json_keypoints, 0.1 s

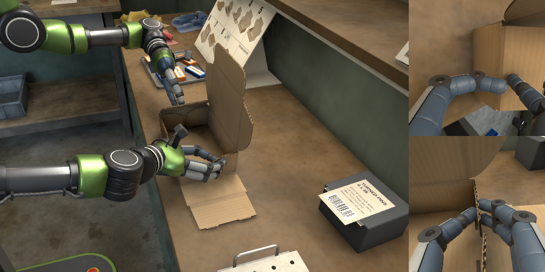R 536 -108 46, 93 -1 -37, 0 -100 1, 0, tips 0 -6 144, 12 9 147, -12 9 147. L 511 145 64, 20 -60 -77, -9 -80 60, 30, tips 0 49 145, 12 20 112, -12 -15 150. Base. Camera 343 -656 554, 23 77 -60, 96 -29 0
{"right": {"points": [424.5, -106.9, 90.1, 536.0, -97.6, 45.5, 535.9, -117.6, 45.6], "thumb": [0.0, -5.9, 144.3], "index": [11.5, 9.0, 146.9], "middle": [-11.5, 9.2, 146.6]}, "left": {"points": [487.7, 217.4, 156.5, 508.8, 125.2, 78.5, 513.5, 164.7, 48.9], "thumb": [0.0, 49.1, 145.2], "index": [11.5, 19.8, 112.2], "middle": [-11.5, -14.9, 150.3]}, "base": [0.0, 0.0, 0.000]}

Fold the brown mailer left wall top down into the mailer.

{"right": {"points": [424.0, -106.8, 89.2, 535.9, -97.4, 45.6, 535.8, -117.7, 45.8], "thumb": [0.0, 4.5, 139.1], "index": [11.5, -1.3, 142.5], "middle": [-11.5, -0.5, 142.8]}, "left": {"points": [480.1, 171.1, 159.6, 504.5, 92.5, 68.7, 510.2, 137.0, 45.7], "thumb": [0.0, 50.5, 146.3], "index": [11.5, 19.9, 112.2], "middle": [-11.5, -15.2, 149.9]}, "base": [0.0, -0.1, 0.000]}
